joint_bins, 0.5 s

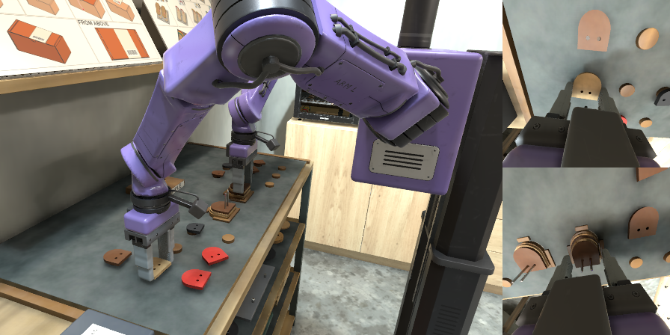R joints 115 14 49 108 -56 -61 95, 417 -36 53, 0 -1 -100, 0 -100 1, 58. L joints 132 52 17 110 -59 -56 46, 450 344 33, 0 -1 -100, -8 -100 1, 50. Torso joints 740. Base. Camera 120 809 443, 29 -89 -36, -95 -32 4

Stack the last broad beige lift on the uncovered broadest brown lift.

146 144 136 137 147 110 122 163 137 112 139 144 137 121 155 126 129 128 128 128
